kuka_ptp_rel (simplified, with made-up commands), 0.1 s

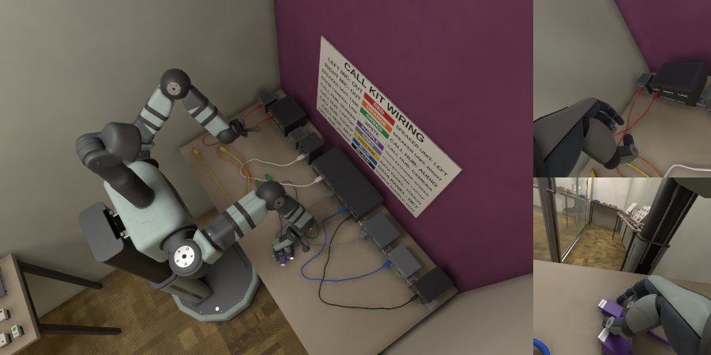R joints 97 -7 -21 87 -30 -55 -124, 319 -283 12, -27 -42 -87, -84 54 -1, 18, tips 14 17 105, 13 60 106, 5 37 63, -8 34 55. L joints 130 4 39 116 69 -2 80, 481 189 204, 20 -7 -98, -34 -94 0, 10, tips 14 -23 91, 15 -55 92, 6 -37 62, -9 -34 55. Torso joints 809. Base. Camera 210 -557 1411, 17 39 -91, 82 -56 -9

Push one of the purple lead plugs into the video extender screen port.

R: PTP_REL {A1 0.04, A2 -0.05, A3 0.06, A4 0.02, A5 0.00, A6 -0.01, A7 0.07}
R: GRIP(19.1)
L: GRIP(10.4)
